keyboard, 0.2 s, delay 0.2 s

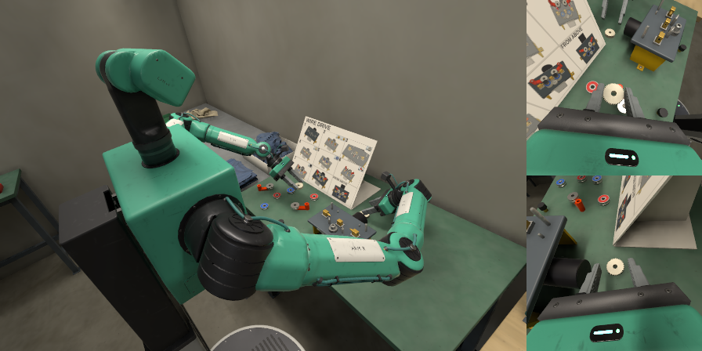R 276 799 847, -56 66 51, 67 -1 74, 51. L 15 739 988, 61 66 -43, -58 0 -82, 38. Base. Camera 851, -10 56 82, 98 18 0

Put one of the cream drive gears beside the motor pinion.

L> d17 r12 s44 e6 x9
